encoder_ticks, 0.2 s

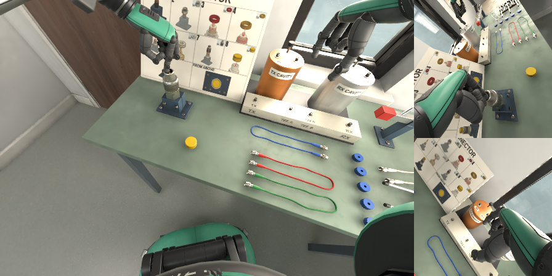R joints 158 94 -119 130 79 -83 42, 456 -336 228, 1 1 -100, 100 -9 1, 45, tips 15 6 124, 15 87 125, 6 44 74, -10 40 66, -22 39 59. L joints 105 26 -82 70 117 -75 -53, 585 16 156, -1 0 -100, 9 100 0, 0, tips 21 -44 80, 17 -48 124, 6 -43 74, -10 -40 67, -22 -39 60. Torso joints 155. Base. Camera 182 -15 419, 52 -13 -84, -17 -98 4
3849,3113,689,3523,2947,1108,2521,45,15,6,124,15,87,125,6,44,74,-10,40,66,-22,39,59,3238,2343,1112,2841,3384,1197,1442,0,21,-44,80,17,-48,124,6,-43,74,-10,-40,67,-22,-39,60,155,0,0,2048

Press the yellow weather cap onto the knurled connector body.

3850,3111,689,3523,2947,1108,2522,45,15,6,124,15,88,125,7,43,73,-10,40,66,-21,39,59,3205,2361,1150,2832,3426,1204,1416,0,21,-44,81,16,-50,125,6,-43,75,-10,-40,67,-22,-39,60,155,0,0,2048
